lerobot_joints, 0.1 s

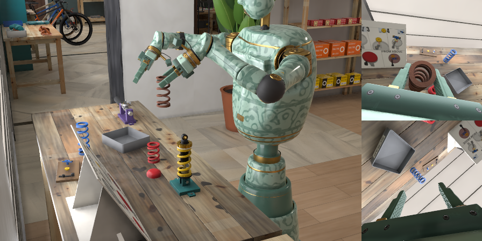R joints 91 57 -78 115 85 -73 101, 557 -202 299, 65 28 -70, 12 88 47, 75. L joints 87 44 -63 118 80 -97 -96, 562 157 366, 78 -18 -60, -23 -97 -1, 51. Torso joints 386. Base. Camera 1026 1569 745, -33 -88 -33, -93 36 -1
{"right_j1.pos": 91.3, "right_j2.pos": 56.7, "right_j3.pos": -78.0, "right_j4.pos": 115.1, "right_j5.pos": 84.9, "right_j6.pos": -73.2, "right_j7.pos": 101.1, "right_grip.pos": 69, "left_j1.pos": 86.8, "left_j2.pos": 44.4, "left_j3.pos": -63.3, "left_j4.pos": 117.5, "left_j5.pos": 79.9, "left_j6.pos": -97.2, "left_j7.pos": -96.2, "left_grip.pos": 46, "t1.pos": 386.2, "forward.pos": 0.0, "left.pos": 0.0, "turn_left.pos": 0.0}

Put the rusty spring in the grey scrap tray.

{"right_j1.pos": 91.5, "right_j2.pos": 56.5, "right_j3.pos": -78.1, "right_j4.pos": 115.4, "right_j5.pos": 84.8, "right_j6.pos": -73.7, "right_j7.pos": 101.9, "right_grip.pos": 69, "left_j1.pos": 86.7, "left_j2.pos": 45.0, "left_j3.pos": -63.1, "left_j4.pos": 118.0, "left_j5.pos": 80.0, "left_j6.pos": -97.0, "left_j7.pos": -96.4, "left_grip.pos": 37, "t1.pos": 386.3, "forward.pos": 3.6, "left.pos": -26.7, "turn_left.pos": -4.5}
